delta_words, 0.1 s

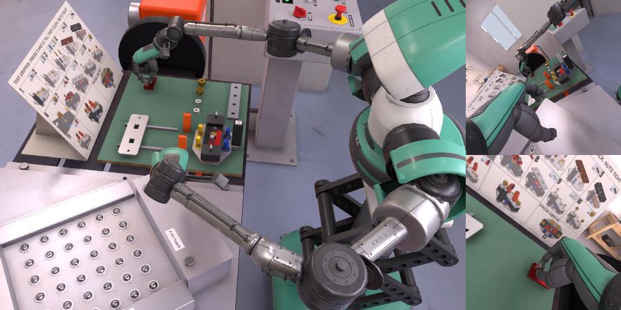R -226 903 1175, 1 100 0, -100 1 6, 0, tips 15 35 124, 16 57 125, 7 44 69, -10 40 61, -21 39 55. L -67 773 637, -1 98 21, 2 21 -98, 67, tips 15 -6 125, 24 -88 126, 6 -88 125, -10 -40 66, -21 -39 59. Base. Camera 951, 5 73 68, 100 -7 0

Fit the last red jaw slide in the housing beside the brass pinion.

R right 1 up 22 ccw 6 close 1t501513496i502487495m500500498r500500498l501500499 L right 0 open 1t500500500i500500500m500500500r500500500l500500499 B500500500
